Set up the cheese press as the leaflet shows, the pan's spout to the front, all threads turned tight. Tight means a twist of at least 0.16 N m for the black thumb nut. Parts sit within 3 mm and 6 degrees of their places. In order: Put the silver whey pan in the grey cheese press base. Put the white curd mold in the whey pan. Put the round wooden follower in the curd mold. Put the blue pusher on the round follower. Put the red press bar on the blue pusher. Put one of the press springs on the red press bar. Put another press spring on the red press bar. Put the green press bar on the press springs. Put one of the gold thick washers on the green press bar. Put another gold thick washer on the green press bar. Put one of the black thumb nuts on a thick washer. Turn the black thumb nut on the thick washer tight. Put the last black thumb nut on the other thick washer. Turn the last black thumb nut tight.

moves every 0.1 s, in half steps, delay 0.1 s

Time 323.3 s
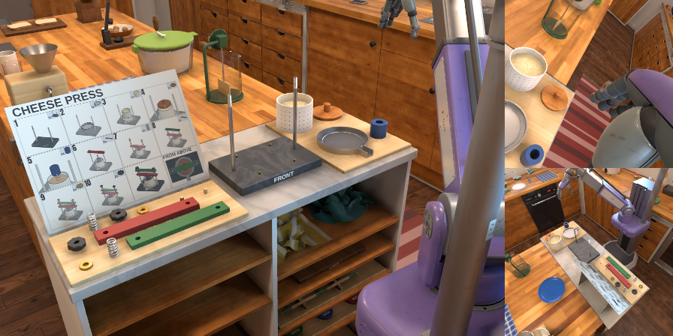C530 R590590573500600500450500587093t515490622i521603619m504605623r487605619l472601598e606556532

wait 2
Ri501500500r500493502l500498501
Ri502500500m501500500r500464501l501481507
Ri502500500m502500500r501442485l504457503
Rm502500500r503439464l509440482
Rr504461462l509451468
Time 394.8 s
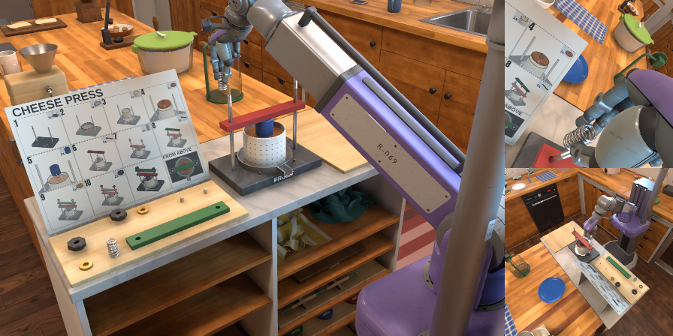C530 R483602532499600500454500589013t516534622i523563623m507561622r492529564l483531556e514567495

R603476570502504498500
R603482570500504498500
R606488572500504500500
R608496572500504500500
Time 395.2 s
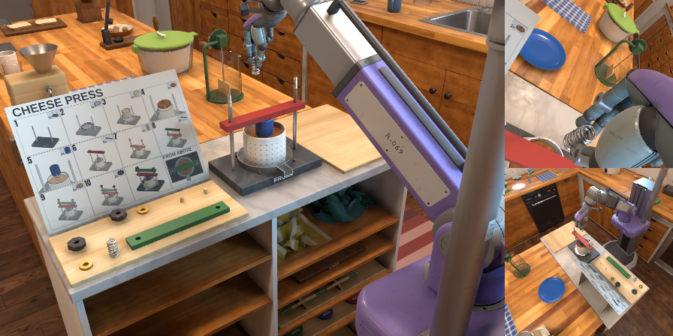C530 R502598546500600500456500590013t516534622i523563623m507561622r492529564l483531556e529563506

R603504568
R592516561502504500500
R573526549
R545534530
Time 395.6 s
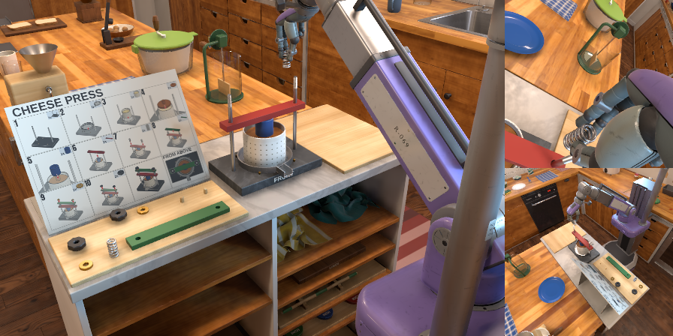C530 R521600559499600500458500591013t516534622i523563623m507561622r492529564l483531556e545564517

R521534514500500498500
R506524503
hold
hold
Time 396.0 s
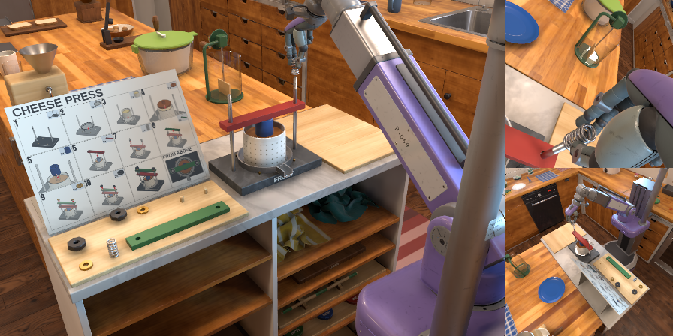C530 R525606562500600500458500591013t516534622i523563623m507561622r492529564l483531556e550570520

hold
hold
R504506500
R504514500t499511496
R504524500
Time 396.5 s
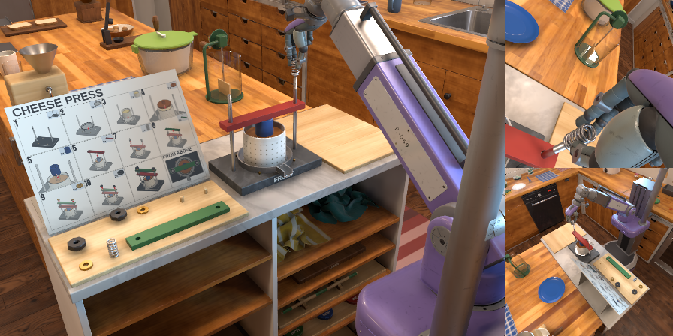C530 R525607562500600500458500591013t516534622i523563623m507561622r492529564l483531556e550570520

R502532500
R502546500
R502556500
R502562500
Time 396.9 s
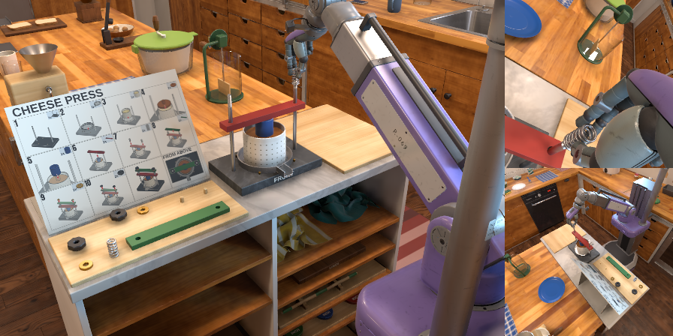C530 R525614562500600500458500591013t515534622i523563623m507561623r492529564l483531556e551576519

R502558500
R502544500
R502528498
hold
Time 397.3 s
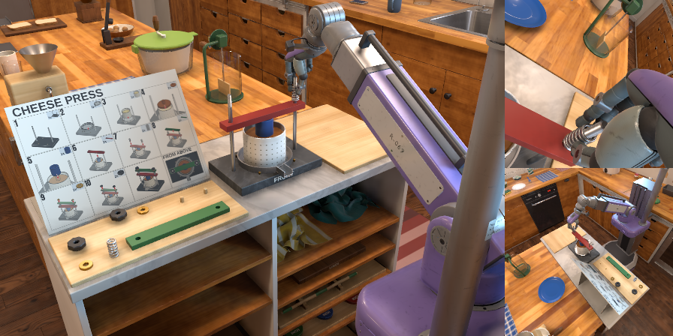C530 R525624562500600500458500591013t515534622i523563623m507561623r492529564l483531556e551585519

R502504500
hold
R502498500
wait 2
Rt500508498i500497500m499494498
Rt500503499i500499500m500498499r500500499
